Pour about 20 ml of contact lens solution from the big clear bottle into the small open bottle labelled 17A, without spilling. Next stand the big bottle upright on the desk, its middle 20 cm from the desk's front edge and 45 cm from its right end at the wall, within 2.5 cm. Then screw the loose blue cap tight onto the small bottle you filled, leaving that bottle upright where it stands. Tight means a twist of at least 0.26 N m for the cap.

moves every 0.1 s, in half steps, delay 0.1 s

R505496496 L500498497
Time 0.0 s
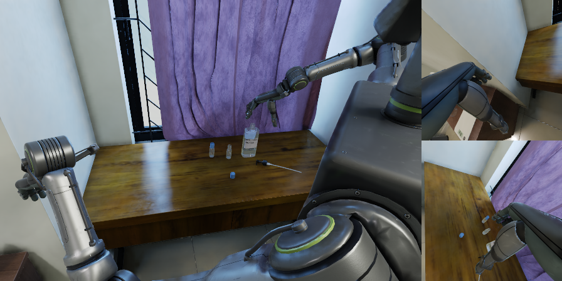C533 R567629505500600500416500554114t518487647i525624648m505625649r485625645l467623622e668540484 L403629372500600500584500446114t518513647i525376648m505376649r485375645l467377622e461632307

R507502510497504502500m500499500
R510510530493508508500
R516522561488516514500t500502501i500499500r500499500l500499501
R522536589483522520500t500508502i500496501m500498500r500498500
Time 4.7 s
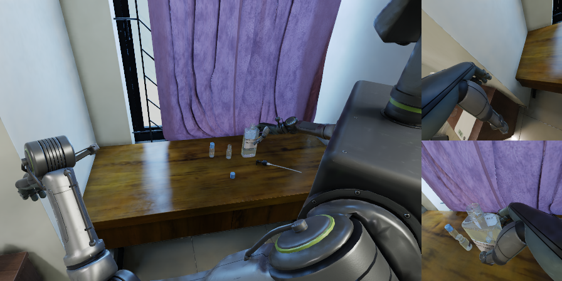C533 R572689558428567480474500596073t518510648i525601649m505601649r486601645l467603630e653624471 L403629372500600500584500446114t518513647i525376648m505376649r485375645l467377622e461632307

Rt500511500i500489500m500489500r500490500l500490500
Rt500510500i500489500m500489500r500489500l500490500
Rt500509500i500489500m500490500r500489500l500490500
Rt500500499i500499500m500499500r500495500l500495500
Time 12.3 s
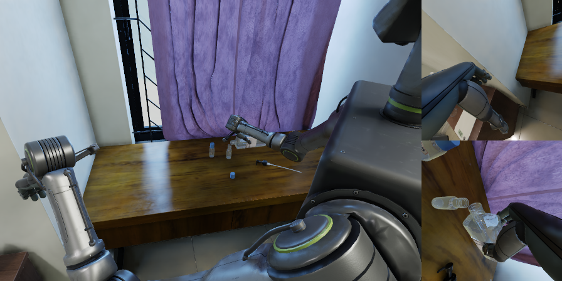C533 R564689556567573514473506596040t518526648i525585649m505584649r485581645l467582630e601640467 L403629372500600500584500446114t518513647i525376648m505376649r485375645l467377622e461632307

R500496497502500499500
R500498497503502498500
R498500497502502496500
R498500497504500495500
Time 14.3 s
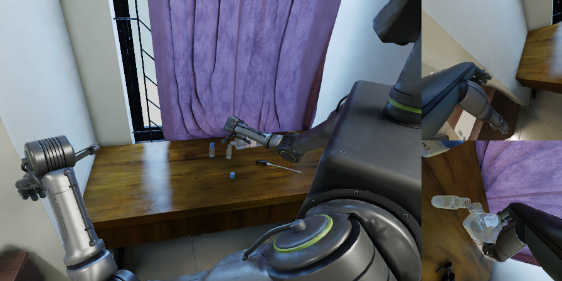C533 R564690556571569515474506596040t518526648i525585649m505584649r485581645l467582630e598641466 L403629372500600500584500446114t518513647i525376648m505376649r485375645l467377622e461632307

hold
hold
hold
hold
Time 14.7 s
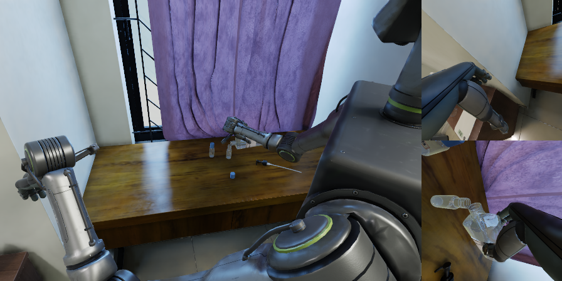C533 R564689556572568515474506596040t518526648i525585649m505584649r485581645l467582630e597640466 L403629372500600500584500446114t518513647i525376648m505376649r485375645l467377622e461632307

hold
R499494496500500497500
hold
hold
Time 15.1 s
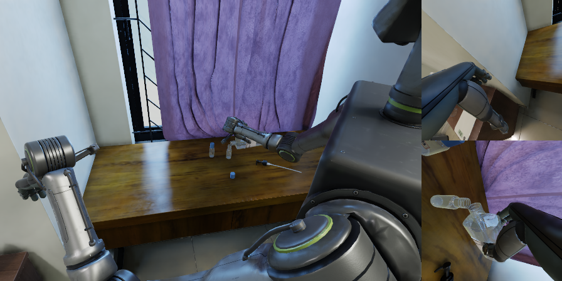C533 R564689556572568515474506596040t518526648i525585649m505584649r485581645l467582630e597640466 L403629372500600500584500446114t518513647i525376648m505376649r485375645l467377622e461632307

hold
hold
hold
hold
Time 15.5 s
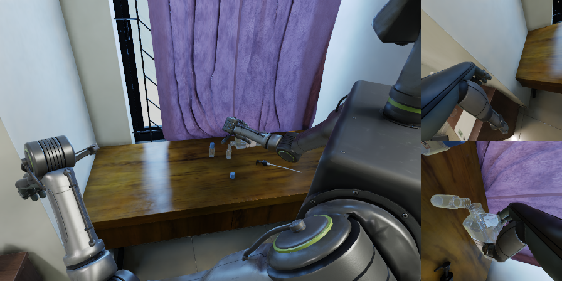C533 R563689556572567515474506596040t518526648i525585649m505584649r485581645l467582630e596640466 L403629372500600500584500446114t518513647i525376648m505376649r485375645l467377622e461632307

hold
Rt501531491m500490496
hold
hold
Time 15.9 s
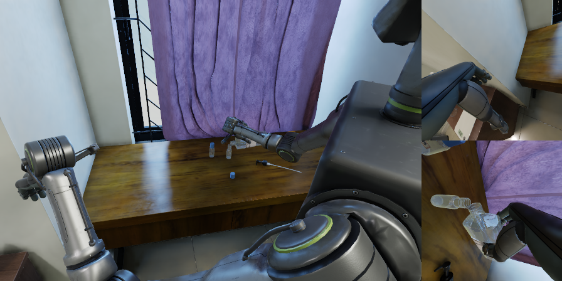C533 R563689556572567515474506596040t518526648i524584649m505584649r486580645l467582630e596640466 L403629372500600500584500446114t518513647i525376648m505376649r485375645l467377622e461632307

hold
R500494497502500499500
hold
hold
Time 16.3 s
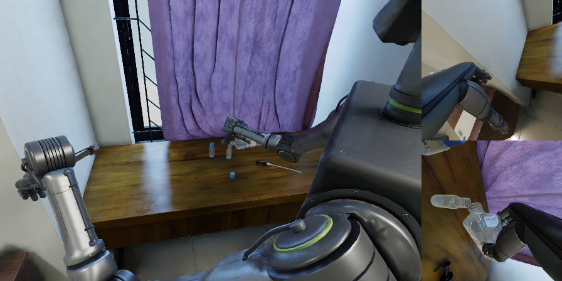C533 R563689556573567516474506596040t519526648i524584649m505584649r486580645l467582630e596640466 L403629372500600500584500446114t518513647i525376648m505376649r485375645l467377622e461632307

hold
hold
hold
R500494497500500497500
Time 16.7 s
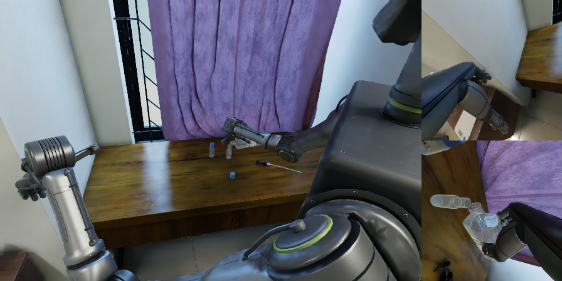C533 R563689556573567516474506596040t519526648i524584649m505584649r486580645l467582630e596640466 L403629372500600500584500446114t518513647i525376648m505376649r485375645l467377622e461632307

hold
hold
hold
hold
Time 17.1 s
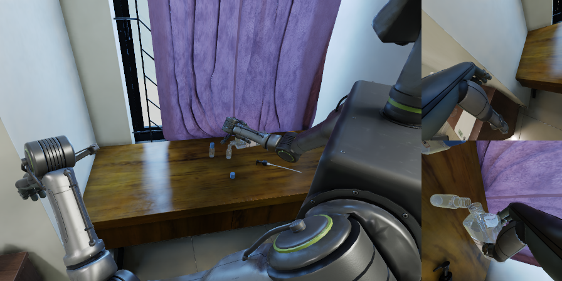C533 R563689556573566516474506596040t519526648i524584649m505584649r486580645l467582630e595640466 L403629372500600500584500446114t518513647i525376648m505376649r485375645l467377622e461632307

hold
hold
hold
R500494497502500499500
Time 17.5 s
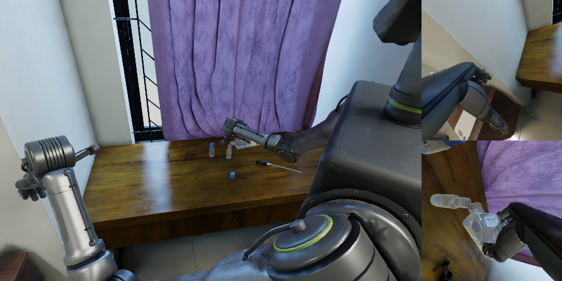C533 R563689556573566516474506596040t519526648i524584649m505584649r486580645l467582630e595640466 L403629372500600500584500446114t518513647i525376648m505376649r485375645l467377622e461632307

Rt499531491i500482496m500491497
hold
hold
hold
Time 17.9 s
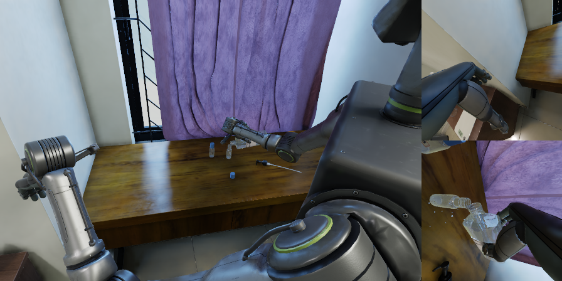C533 R563688556574566516474506596040t518526648i525584649m505584649r486580645l467582630e595640466 L403629372500600500584500446114t518513647i525376648m505376649r485375645l467377622e461632307

hold
hold
hold
hold
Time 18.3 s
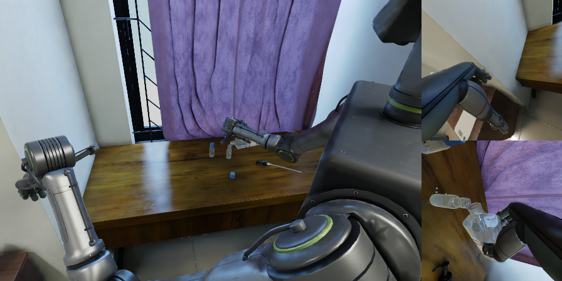C533 R563688556574566516474506596040t518526648i525584649m505584649r486580645l467582630e595640466 L403629372500600500584500446114t518513647i525376648m505376649r485375645l467377622e461632307

hold
hold
R499494496500500497500
hold
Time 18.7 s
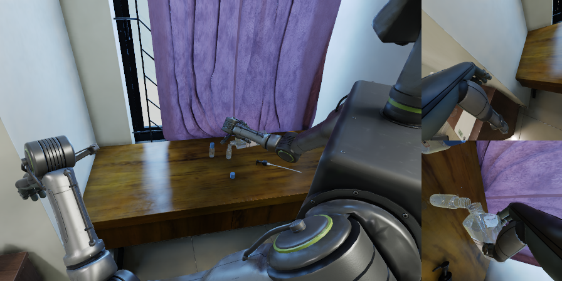C533 R563688556574566516474506596040t518526648i525584649m505584649r486580645l467582630e595640466 L403629372500600500584500446114t518513647i525376648m505376649r485375645l467377622e461632307

hold
R500496497500500500500
hold
hold
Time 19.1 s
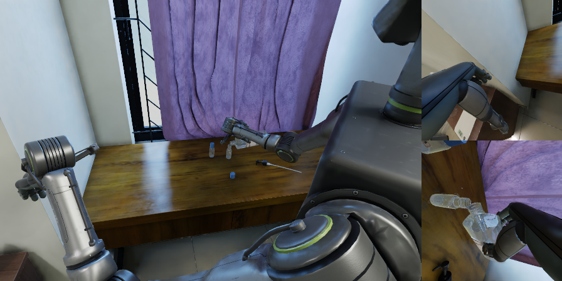C533 R563688556574565516474506596040t518526648i525584649m505584649r486580645l467582630e595640465 L403629372500600500584500446114t518513647i525376648m505376649r485375645l467377622e461632307

hold
hold
hold
hold
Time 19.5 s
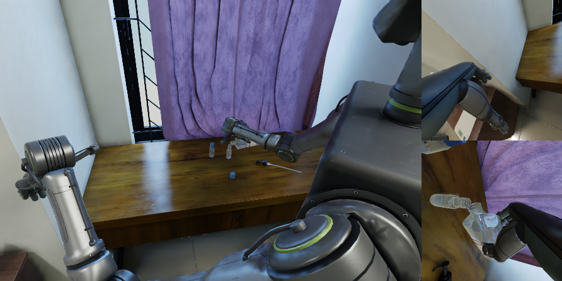C533 R563688556574565516474506596040t518526648i525584649m505584649r486580645l467582630e595640466 L403629372500600500584500446114t518513647i525376648m505376649r485375645l467377622e461632307

hold
hold
hold
hold
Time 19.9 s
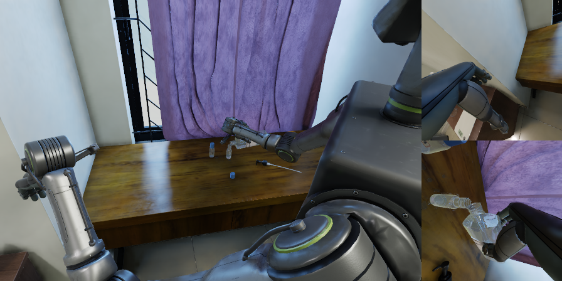C533 R563688556574565516474506596040t518526648i525584649m505584649r486580645l467582630e595640466 L403629372500600500584500446114t518513647i525376648m505376649r485375645l467377622e461632307

hold
hold
hold
hold
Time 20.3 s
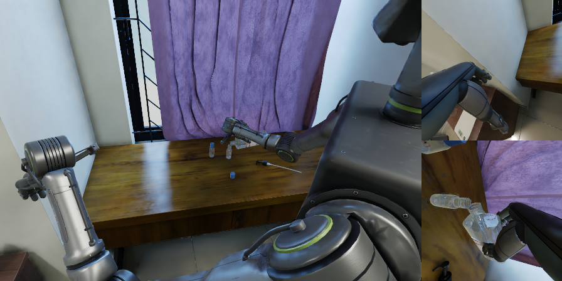C533 R563688556574565516474506596040t518526648i525584649m505584649r486580645l467582630e595640466 L403629372500600500584500446114t518513647i525376648m505376649r485375645l467377622e461632307

R500494497502500499500
hold
hold
hold
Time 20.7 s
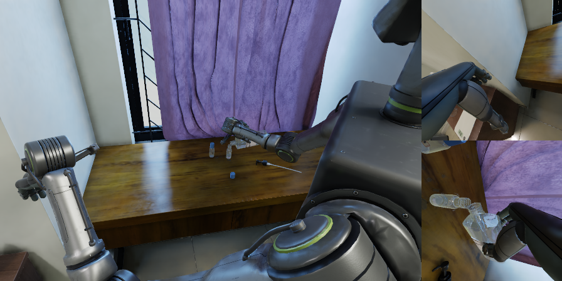C533 R563688556574565516474506596040t518526648i525584649m505584649r486580645l467582630e595640466 L403629372500600500584500446114t518513647i525376648m505376649r485375645l467377622e461632307

hold
hold
Rt498531491m501491497
hold
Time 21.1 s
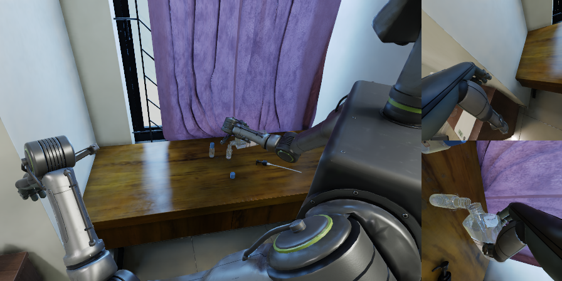C533 R563688556574565516474506596040t518526648i525584649m505584649r486580645l467582630e595640466 L403629372500600500584500446114t518513647i525376648m505376649r485375645l467377622e461632307

hold
hold
hold
hold
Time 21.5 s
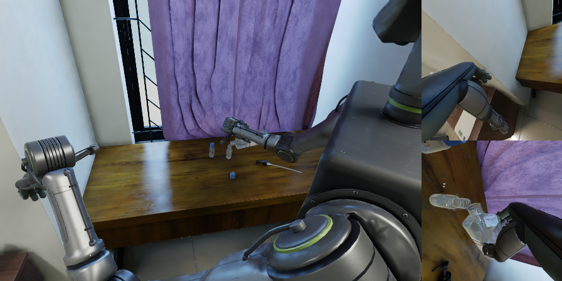C533 R563688556574565516474506596040t518526648i525584649m505584649r486580645l467582630e595640466 L403629372500600500584500446114t518513647i525376648m505376649r485375645l467377622e461632307

hold
hold
hold
hold
